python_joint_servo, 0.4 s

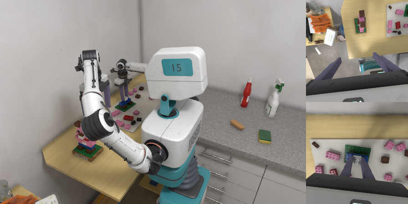R joints 102 44 -99 60 -82 94 25, 576 -379 80, 0 0 -100, -16 -99 0, 30. L joints 161 30 -118 87 148 -109 51, 331 173 379, 0 0 -100, 0 -100 0, 128. Torso joints 343. Base. Camera -286 838 1004, 39 -74 -55, -89 -46 0
right.servo_j([1.785, 0.763, -1.725, 1.046, -1.434, 1.643, 0.435])
right.gripper.move(0.030)
left.servo_j([2.816, 0.532, -2.051, 1.518, 2.579, -1.896, 0.892])
left.gripper.move(0.128)
torso.move(0.343)
base.move(0.000, 0.000, 0.000)

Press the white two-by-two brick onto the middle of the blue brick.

right.servo_j([1.781, 0.766, -1.725, 1.053, -1.435, 1.639, 0.440])
right.gripper.move(0.000)
